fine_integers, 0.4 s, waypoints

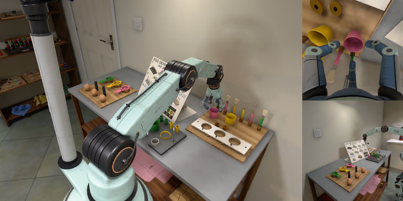R 735 49 905, 23 -7 -97, 26 96 0, 71, tips 0 -43 146, 38 22 146, -38 22 146. Base. Camera -199 -378 1596, 57 60 -55, 71 -70 -2
73496,4903,90507,3871,28790,-507,7141,0,-4348,14634,3791,2166,14624,-3796,2220,14625,0,0,0

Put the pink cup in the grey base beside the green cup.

73316,4878,89884,3934,28739,-464,7023,0,-4158,14635,3608,2070,14626,-3607,2132,14627,2,0,0
